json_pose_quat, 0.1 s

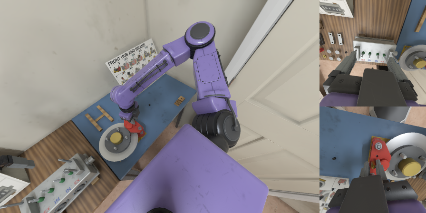R 389 -141 129, 0 0 -100, -41 91 1, 21. L 448 286 244, 0 0 -100, 0 -100 0, 94. Base. Head -46 56. Camera 100 -51 660, 39 -40 -83, -72 -70 0
{"right": {"position": [0.389, -0.141, 0.129], "rotation": [0.001, 0.208, -0.978, -0.002], "gripper": 0.021}, "left": {"position": [0.448, 0.286, 0.244], "rotation": [0.000, 1.000, -0.001, 0.000], "gripper": 0.094}, "base": [0.000, 0.000, 0.000], "head": [-0.800, 0.982]}

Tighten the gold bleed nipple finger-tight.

{"right": {"position": [0.388, -0.141, 0.129], "rotation": [0.002, 0.205, -0.979, -0.002], "gripper": 0.013}, "head": [-0.798, 0.981]}
